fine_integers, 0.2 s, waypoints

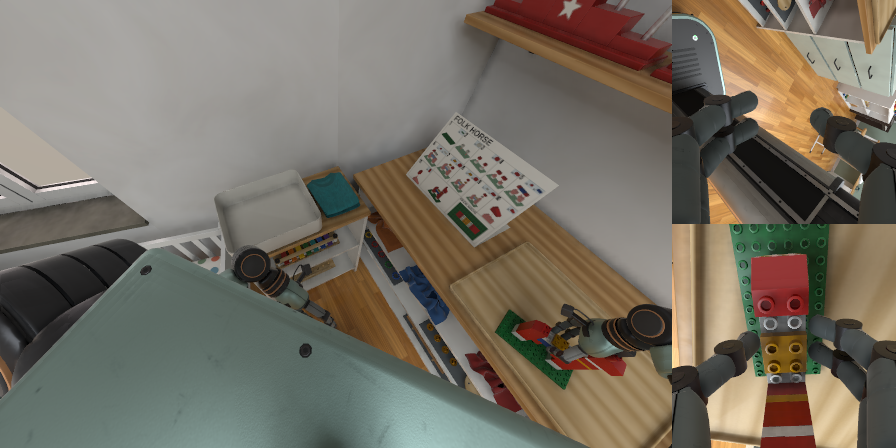R 392 -482 96, 0 0 -100, 91 -41 0, 37, tips 0 -27 146, 12 27 147, -12 27 147. L 192 93 155, -10 -72 -68, -3 -68 73, 39, tips 0 29 146, 12 -28 147, -12 -28 147. Base. Camera 115 26 752, 50 21 -84, 39 -92 0
39166,-48166,9551,-26362,-17074,-48,3678,0,-2717,14580,1151,2665,14677,-1152,2677,14685,19224,9256,15538,23229,-862,-953,3944,0,2897,14558,1151,-2757,14662,-1152,-2757,14662,0,0,0

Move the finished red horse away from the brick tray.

39197,-48128,8820,-26372,-17088,-40,3036,0,-2198,14482,1151,2225,14675,-1151,2237,14683,19254,9265,15531,23226,-862,-955,3925,0,2888,14591,1151,-2797,14581,-1151,-2797,14581,-8,3,-1
